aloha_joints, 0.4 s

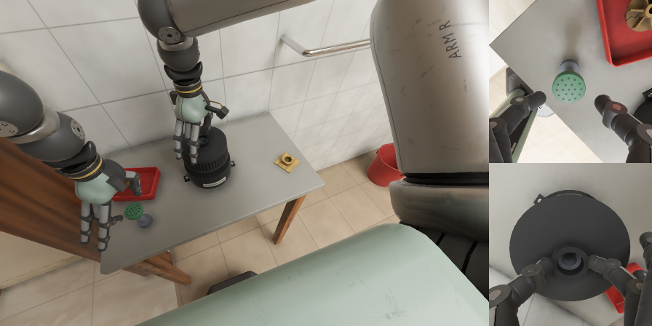R joints 126 11 -118 94 -67 34 33, 531 -38 169, -1 0 -100, -74 67 0, 34, tips 0 -27 144, 23 79 145, 0 25 146, -23 79 145. L joints 127 40 -119 129 -69 19 -42, 416 181 119, -1 0 -100, 79 -61 0, 53, tips 0 36 145, 23 -101 130, 0 -35 146, -23 -102 130. Torso joints 638. Base. Camera 126 -24 557, 57 -20 -79, -33 -94 0
[2.211, 0.693, -2.078, 2.254, -1.209, 0.332, -0.727, 0.42, 0.000, 0.036, 0.145, 0.023, -0.101, 0.130, 0.000, -0.035, 0.146, -0.023, -0.102, 0.130, 2.198, 0.187, -2.067, 1.641, -1.165, 0.592, 0.581, 0.27, 0.000, -0.027, 0.144, 0.023, 0.079, 0.145, 0.000, 0.025, 0.146, -0.023, 0.079, 0.145, 0.638, 0.000, 0.000, 0.000]

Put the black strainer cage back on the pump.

[2.211, 0.693, -2.078, 2.254, -1.209, 0.331, -0.726, 0.43, 0.000, 0.037, 0.145, 0.023, -0.103, 0.128, 0.000, -0.035, 0.146, -0.023, -0.103, 0.128, 2.192, 0.191, -2.069, 1.645, -1.161, 0.584, 0.582, 0.15, 0.000, -0.009, 0.139, 0.023, 0.079, 0.145, 0.000, -0.002, 0.136, -0.023, 0.078, 0.145, 0.638, 0.000, 0.000, 0.000]
